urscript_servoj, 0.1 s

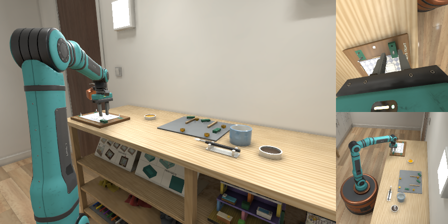R joints -56 1 104 0 75 -47, 392 500 913, 0 0 -100, -97 -24 0, 32. Base. Camera 36 -621 1180, 58 78 -23, 80 -60 -2
servoj([-0.9854, 0.0178, 1.8089, -0.0010, 1.3141, -0.8257])
rq_move(180)
set_base([0.000, 0.000, 0.0000])

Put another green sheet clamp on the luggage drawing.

servoj([-0.9076, -0.0065, 1.8270, -0.0005, 1.3217, -0.7903])
set_base([0.000, 0.000, 0.0002])
